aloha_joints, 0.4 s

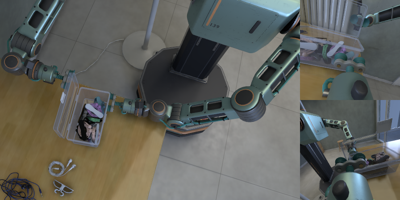R joints 72 76 78 68 -14 -100 73, 459 -476 152, -6 100 -7, 100 6 1, 0. L joints 74 -19 46 62 -36 4 94, 456 -346 49, 11 -99 -8, -99 -11 0, 0. Torso joints 599. Camera 828 -226 1075, -39 3 -92, -27 95 14
[1.294, -0.327, 0.803, 1.078, -0.635, 0.068, 1.635, 0.00, 1.262, 1.329, 1.355, 1.185, -0.237, -1.737, 1.276, 0.00, 0.599]

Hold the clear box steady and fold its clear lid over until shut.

[1.299, -0.328, 0.802, 1.075, -0.627, 0.056, 1.642, 0.00, 1.289, 1.309, 1.324, 1.182, -0.253, -1.760, 1.289, 0.00, 0.599]
